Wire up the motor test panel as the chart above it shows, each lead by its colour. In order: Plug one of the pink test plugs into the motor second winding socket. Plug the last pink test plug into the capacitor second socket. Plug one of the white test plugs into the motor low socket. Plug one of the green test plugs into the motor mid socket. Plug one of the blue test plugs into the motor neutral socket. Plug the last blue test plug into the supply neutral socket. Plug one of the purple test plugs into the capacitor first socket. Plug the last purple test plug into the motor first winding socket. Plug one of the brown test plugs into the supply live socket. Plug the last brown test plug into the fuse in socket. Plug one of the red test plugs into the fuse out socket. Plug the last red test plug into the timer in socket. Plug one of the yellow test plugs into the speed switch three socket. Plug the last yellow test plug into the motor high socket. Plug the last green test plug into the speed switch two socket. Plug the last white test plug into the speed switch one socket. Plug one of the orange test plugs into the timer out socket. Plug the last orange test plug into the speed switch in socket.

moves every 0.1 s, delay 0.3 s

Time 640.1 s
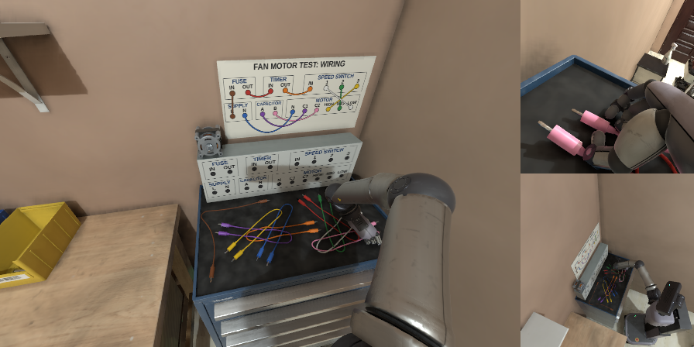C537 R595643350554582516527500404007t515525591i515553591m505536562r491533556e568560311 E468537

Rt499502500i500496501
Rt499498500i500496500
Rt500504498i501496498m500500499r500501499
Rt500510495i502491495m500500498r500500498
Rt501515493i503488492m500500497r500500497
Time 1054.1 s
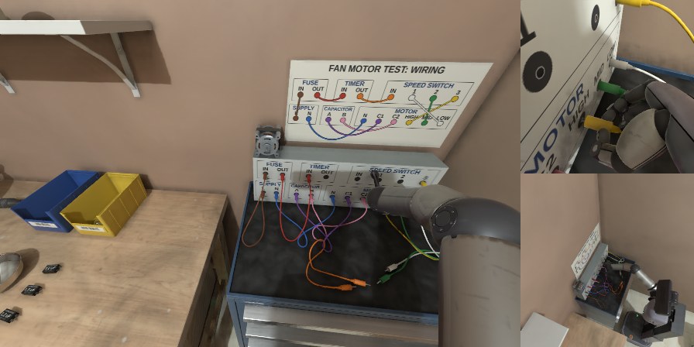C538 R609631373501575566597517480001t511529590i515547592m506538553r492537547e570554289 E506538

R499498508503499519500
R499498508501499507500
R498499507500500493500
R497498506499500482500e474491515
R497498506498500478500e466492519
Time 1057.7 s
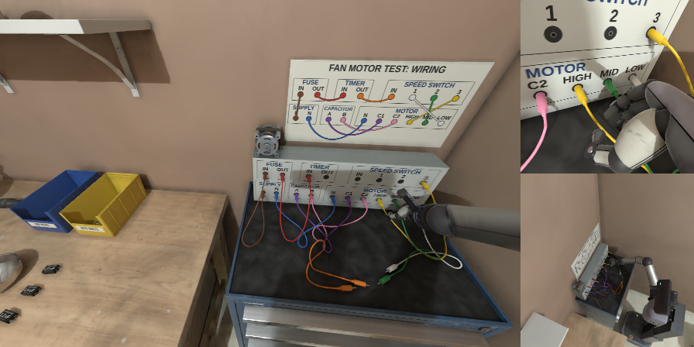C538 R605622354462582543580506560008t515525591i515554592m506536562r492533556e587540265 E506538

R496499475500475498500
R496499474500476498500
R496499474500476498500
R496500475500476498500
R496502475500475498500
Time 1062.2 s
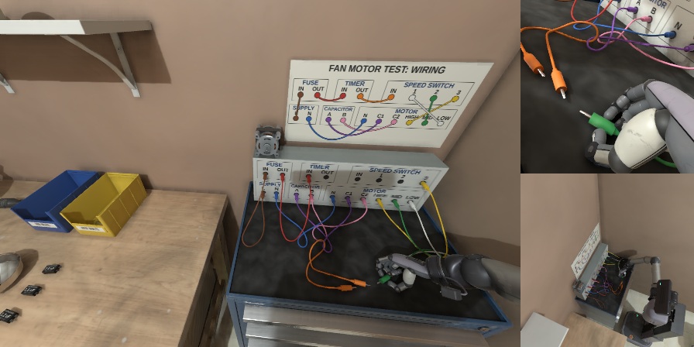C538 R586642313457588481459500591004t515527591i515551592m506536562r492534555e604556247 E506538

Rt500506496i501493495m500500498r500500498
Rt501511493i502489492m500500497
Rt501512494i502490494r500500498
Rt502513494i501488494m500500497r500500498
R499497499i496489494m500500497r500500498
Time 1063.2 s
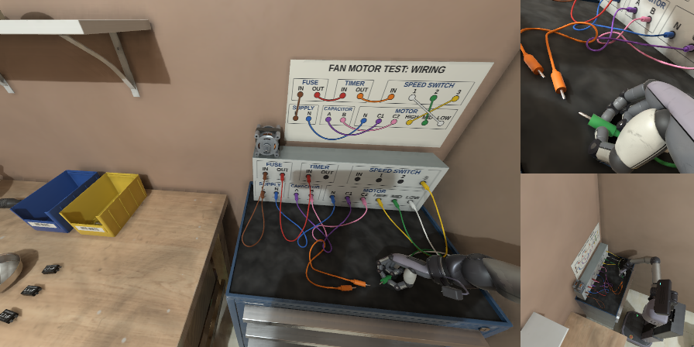C538 R586641312456588480459500591001t515529590i517548592m506536556r492534551e604555246 E506538

R499482499i501494497r500501498
R499490499t501506497
hold
hold
hold
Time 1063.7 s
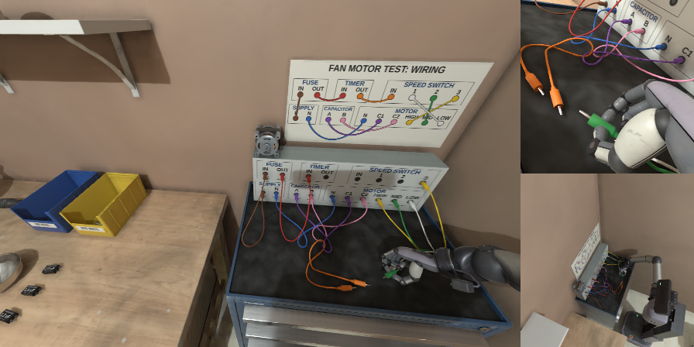C538 R586633312456588480459500591002t515528590i516548592m506537553r492535548e602550244 E506538

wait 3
R498500501
hold
hold
R499499500
hold
hold
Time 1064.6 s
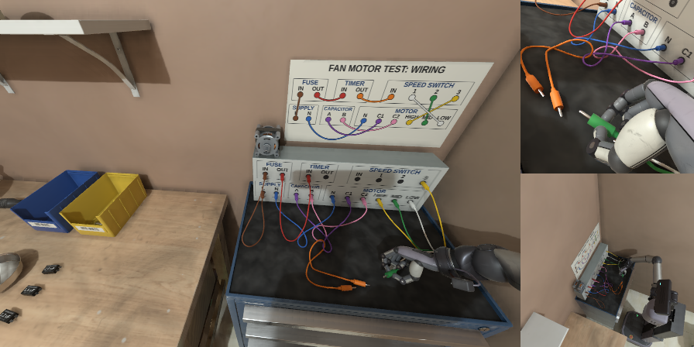C538 R586633313456588480459500591002t515528590i516548592m506537553r492535547e602550244 E506538

R500504494502498497500
R501510489503496494500
R501514485504495491500
R501516484504495491500
R500515488503496493500
R500514493
R500511498
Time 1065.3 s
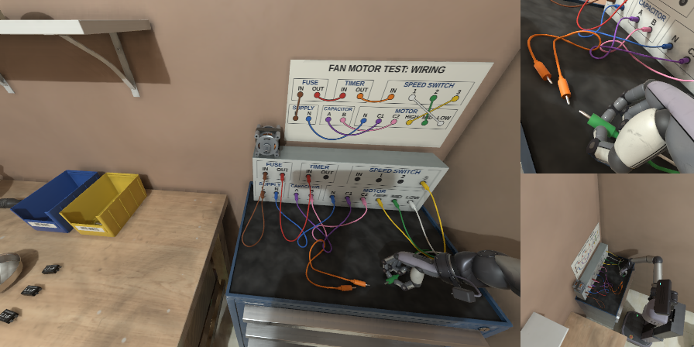C538 R587636309463591481455500590002t515528590i516548592m506537553r492535547e602550243 E506538

R499509500
hold
R499502500
hold
hold
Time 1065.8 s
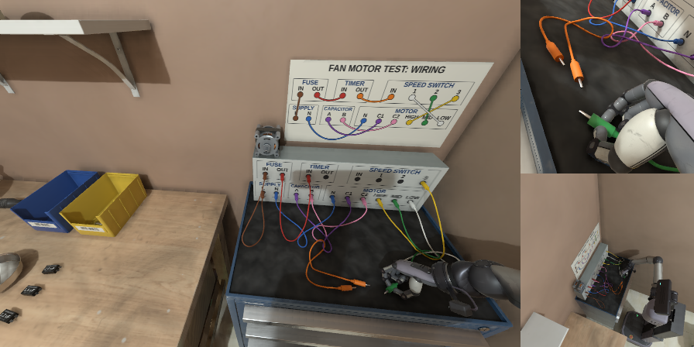C538 R587642307468593482453501588002t515528590i516548592m506537553r492535547e603552242 E506538

Rt500503499i500497498
Rt499500500i500499500
Rt500498500i500502500
Rt500497500i500503500
Rt501496500i500504500
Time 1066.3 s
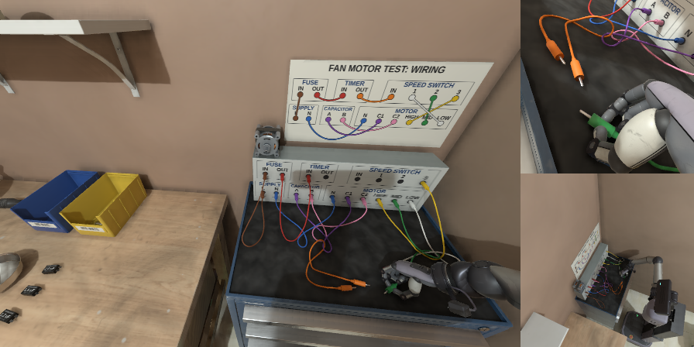C538 R587642307468593482453501588002t515528590i515548592m506537553r492535547e604552242 E506538

Rt500497500i500503500
Rt500499500i500503500m500499503r500499503
Rt499501500i499502500m500500505r500499505
R499499500499500503500m500500505
R501499500496500508500m500500505r500499505
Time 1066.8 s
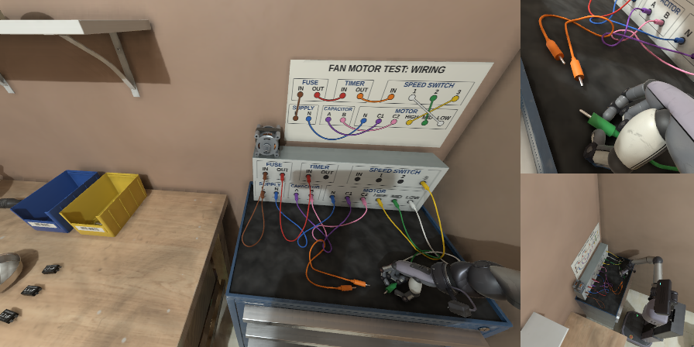C538 R587642307468593482453501588008t515524590i515553592m506537554r492535548e604552242 E506538

R502500500493500513500m500500504
R502501500491500516500m500500503
R502501500492500514500
R500501500495500509500
R499501500m500500501
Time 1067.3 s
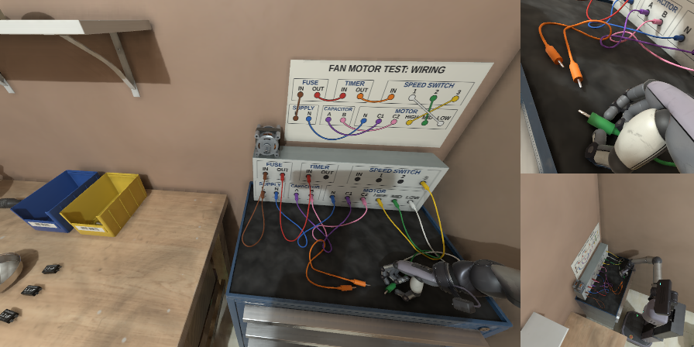C538 R587642307459589478453500588008t515525590i515554592m506537561r492533555e604555243 E506538

hold
hold
hold
Ri500500499m499500501
hold
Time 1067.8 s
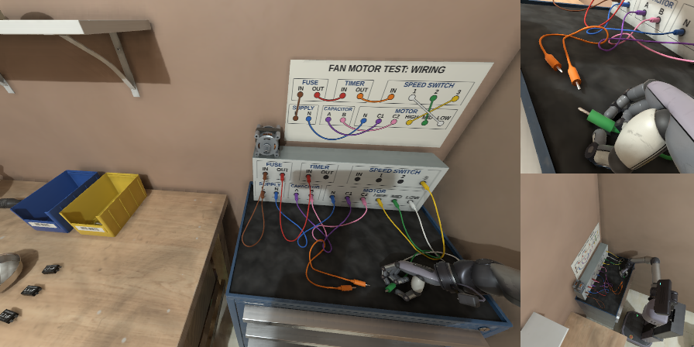C538 R587642307450582473453500588008t515525590i515554592m506537562r492533555e605560246 E506538

Rt500504500i501495500
hold
Rt500504500
Ri499501500
Rt500501499i500496498m501500500
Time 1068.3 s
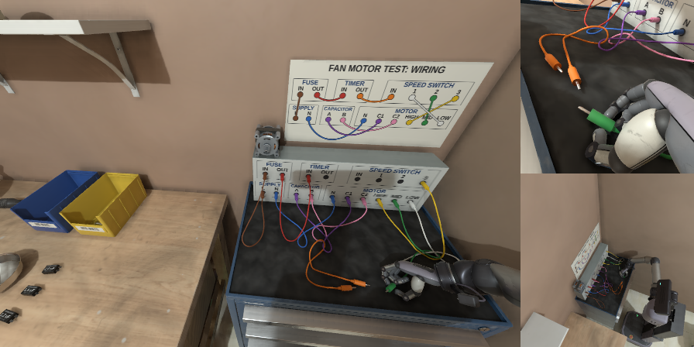C538 R587642307450582473453500588004t515527590i515551592m505536562r492533555e605560246 E506538

Rt501506496i502491495m501500498r500501498
Rt502510493i503486492m500500497r500500497
Rt502512494i503487493
R499498500t501509496i501490495m500500497r500500498
R499495500t501508497i502492496r500500498
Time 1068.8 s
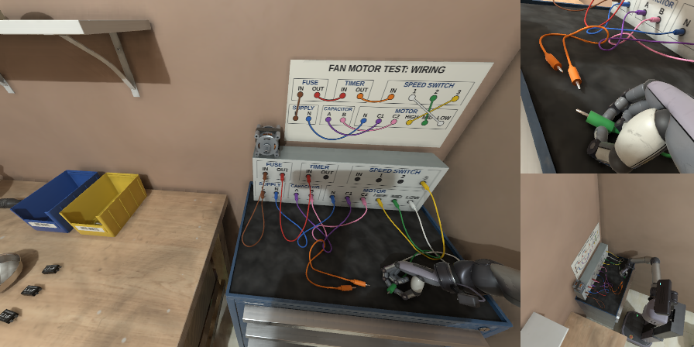C538 R587642307450582473453500588001t515529590i516549591m506536561r492534554e605560246 E506538

R499490500t500505498i501494497m500500497r500500498
R499486500t500504498r500500498
R499481500i500494498m500500497r500500498
R499477499t501505498i501495498r500501498
R499477499
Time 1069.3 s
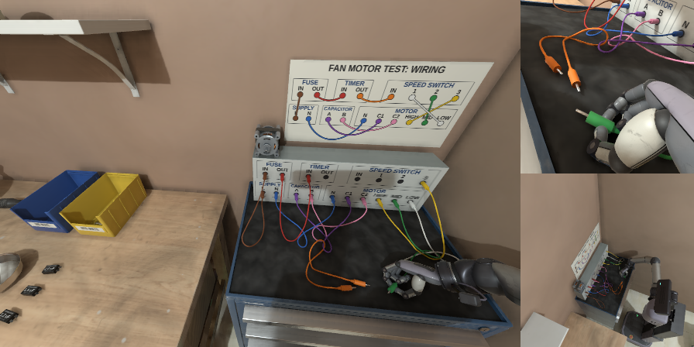C538 R587640307450582473453500588002t515528590i515548591m505537557r492534550e605558245 E506538

R499483499m500501498r500501499
hold
hold
Rr500501499
hold
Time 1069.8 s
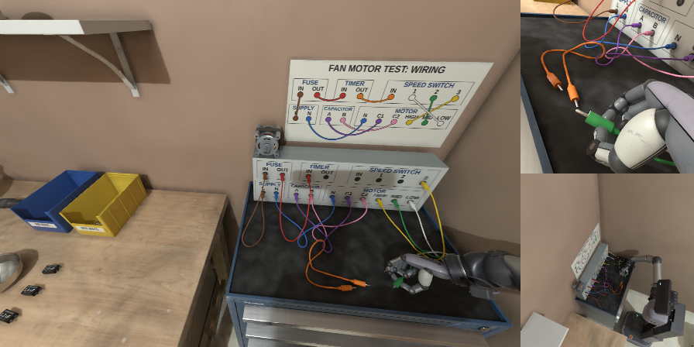C538 R588633307450582473453500588002t515528590i515548592m505537553r492535548e604554243 E506538

hold
R497488506495505499500
R495477513489510498500
R494468521485514496500
R494465527483516495500
R498466536483517495500
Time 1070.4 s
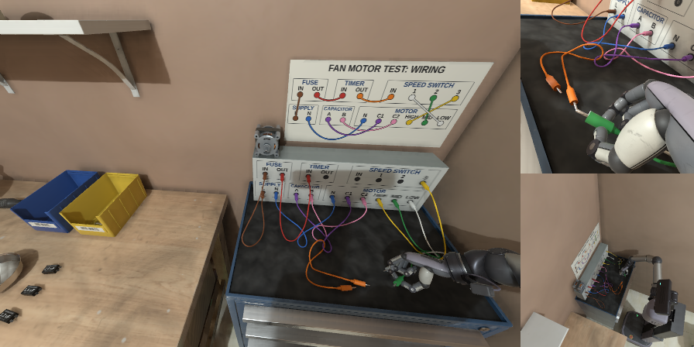C538 R587631308450582472455503589002t515528590i515548592m505538553r492536547e603553243 E506538

R502467543484518494500
R506471545484518494500
R510475543484517494500
R513479538484517494500
R515482532484517495500
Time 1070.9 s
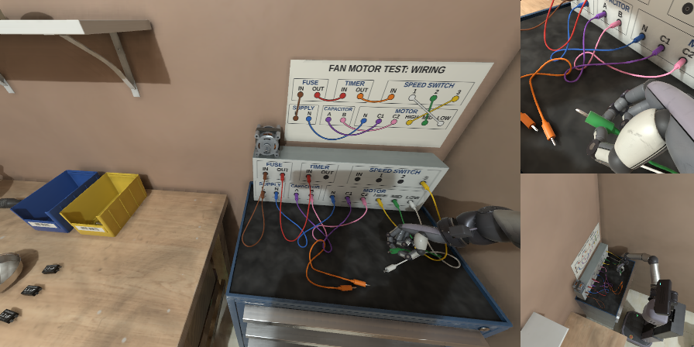C538 R588616323447577464481530593002t515528590i515548592m505538553r492536547e591540258 E506538

R515485525486519496500
R515488519488521498500
R514490513491523498500
R514492509494523499500
R512493507496524500500
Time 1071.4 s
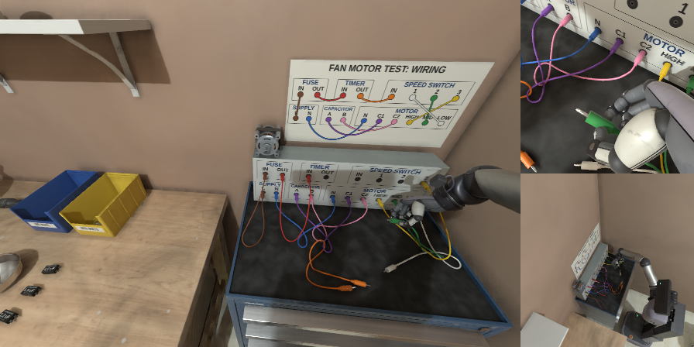C538 R593609335443573461504549587002t515528590i515548592m505538553r492536547e584542270 E506538

R512495505497524500500
R511496504497525500500
R510496503498525500500
R509496502499525500500
R509496501499524500500
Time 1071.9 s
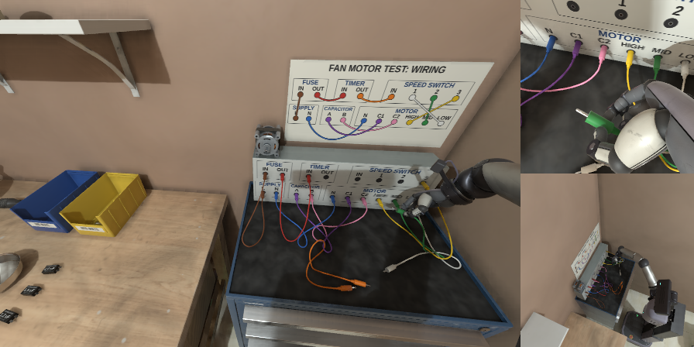C538 R599607340432570479535557574002t515528590i515548592m505538553r492536547e581541272 E506538

R509497500500524500500
R509497500500524500500
R508497501500525499500
R508497502500525499500
R507498502500525499500
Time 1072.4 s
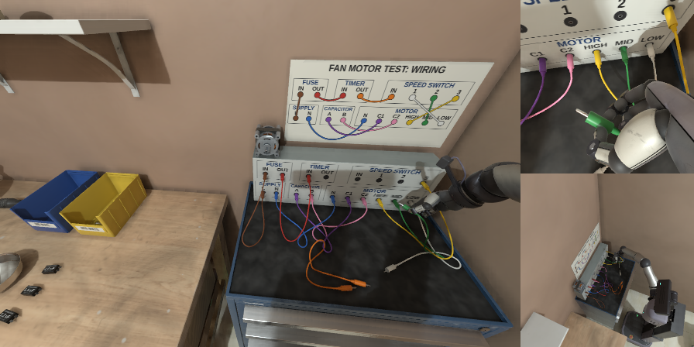C538 R604606342428569503558558557002t515528590i515548592m505538553r492536547e579536270 E506538

R507498503500525499500
R508499505500525499500
R508500507501524498500
R508501509501524497500
R509502512501524497500
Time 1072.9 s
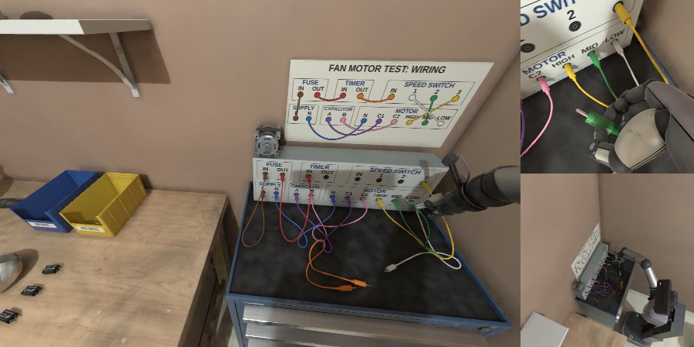C538 R608605344434570528575558532002t515528590i515548592m505538553r492536547e574532270 E506538

R509503516501524496500
R510504521501524495500
R509506525500521494500
R508507526500517493500
R505506520
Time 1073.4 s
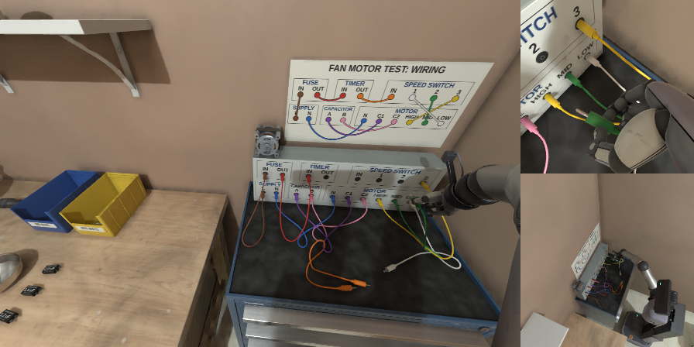C538 R612606350451572549584554504002t515528590i515548592m505538553r492536547e566533276 E506538

R502503511501505497500
Ri501494497
hold
hold
hold
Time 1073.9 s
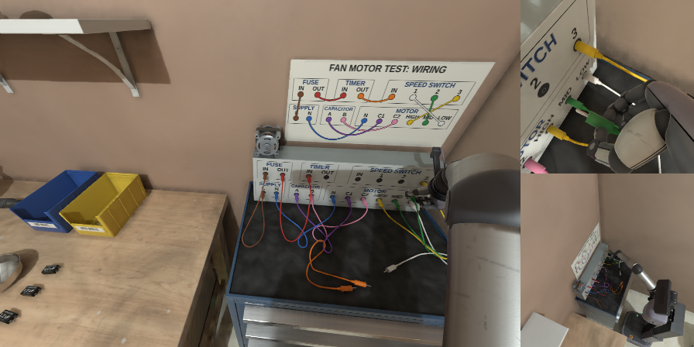C538 R616609358464575556587549491002t515528590i515548592m505538553r492536547e561538283 E506538

hold
hold
R499498498
hold
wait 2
R500501506499502500500
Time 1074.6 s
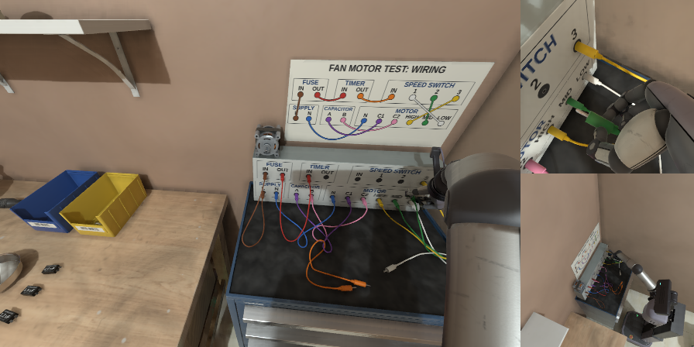C538 R616609358464574556587549491002t515528590i515548592m505538553r492536547e561538283 E506538

R501502514498503500500
R501504521498504500500
R501504522498505499500
R500503519t501506498i501494496
R499501515t501508497i501493495
R499499510t501506497i501494496
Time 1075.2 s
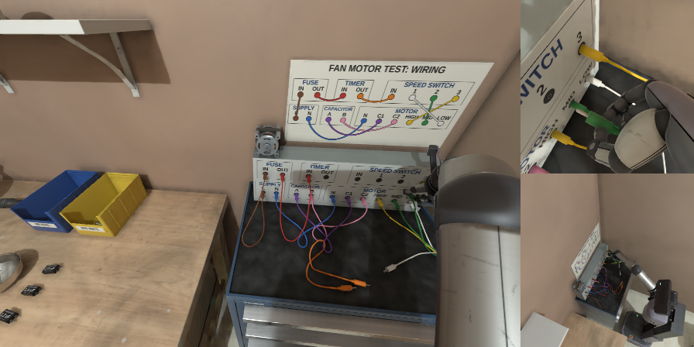C538 R616610362466575556586549487002t515528590i515548592m505538553r492536547e561544287 E506538

R499498506t501505498i501495497
R500498504
hold
R499498502
R499498501
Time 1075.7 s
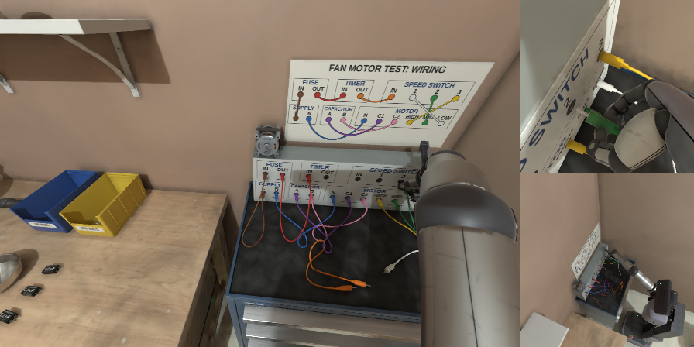C538 R617611367468576556586548485002t515528590i515548591m505538553r492536547e562549290 E506538

R499497501
R499497501
hold
R498498501
hold
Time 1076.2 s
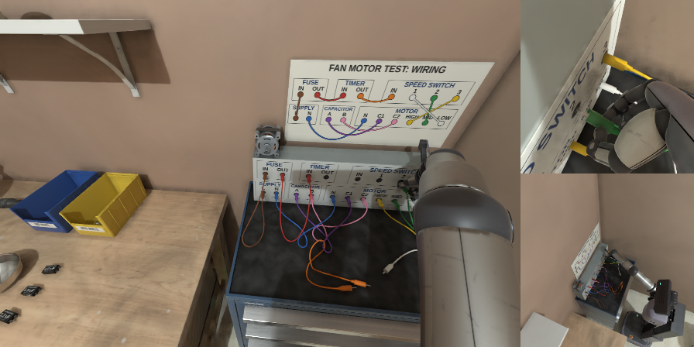C538 R617610369468576556586548485002t515528590i515548591m505538553r492536547e562551290 E506538

hold
Rt501507498i501493497
Rt501505498i501495498
hold
hold
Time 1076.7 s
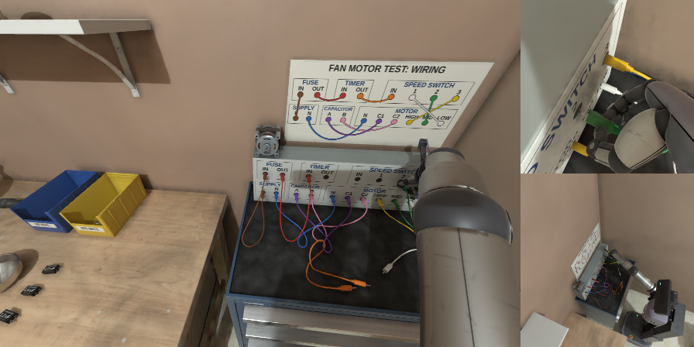C538 R617610369468576556586548485002t515528590i515548591m505538553r492536547e562551290 E506538

hold
hold
R500497499
R501496499
R501496499
hold
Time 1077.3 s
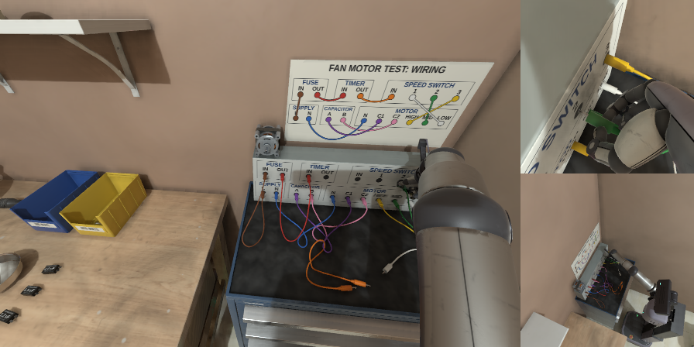C538 R617610369468576556586548485002t515528590i516548591m505538553r492536547e562551290 E506538

R499498501
hold
R499498502501500496500
R499498502501501492500t500507497i501493496
R498498503501501488500t501508496i502492495
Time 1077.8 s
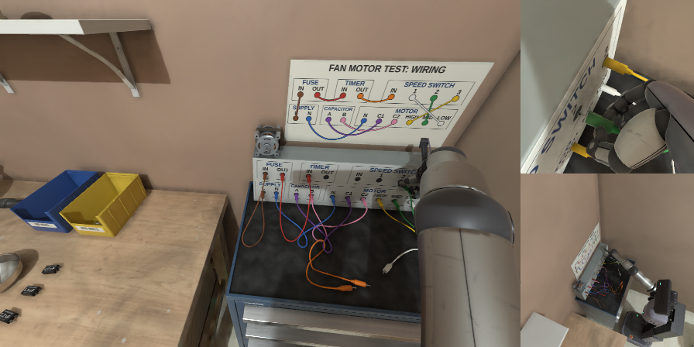C538 R617609369468576556586548485002t515528590i516548591m505538553r492536547e563551290 E506538

R497498503501501486500t501510496i502490495
R497497504502501484500t501511495i502489494
R497497504502501482500t502512494i502488493
R497497504501501481500t502513494i502487493
R497498504501501481500
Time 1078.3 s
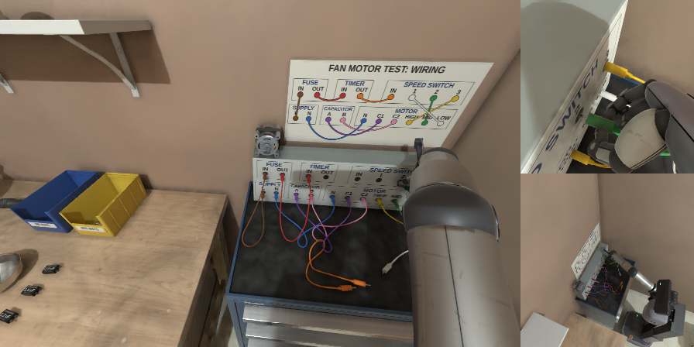C538 R618609370478579557592536484001t514529590i516548591m505538553r492536547e556550292 E506538

R497498505500500482500
R498499505499500484500
R498499505499500489500
hold
hold
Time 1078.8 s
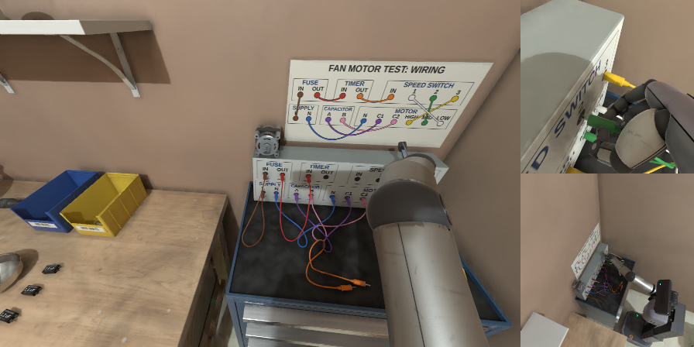C538 R618609371499581558598512483001t513529590i515548591m505538553r492536547e545552295 E506538

hold
R498498504500499504500t503515492i503484491
R498498506501499509500t504517490i504483489
R499498506501499515500
R498498507502500518500i504482488
